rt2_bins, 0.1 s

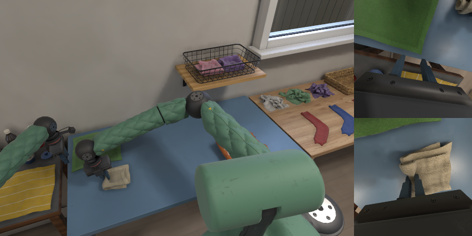R 673 281 804, -1 -18 -98, -9 -98 18, 10. L 819 434 863, 0 -10 -99, -100 2 0, 41. Base. Camera -73 221 1714, 71 -29 -64, -39 -92 -1

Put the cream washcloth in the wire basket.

0 128 128 132 128 128 128 242 128 128 128 128 128 128 161 128 128 128
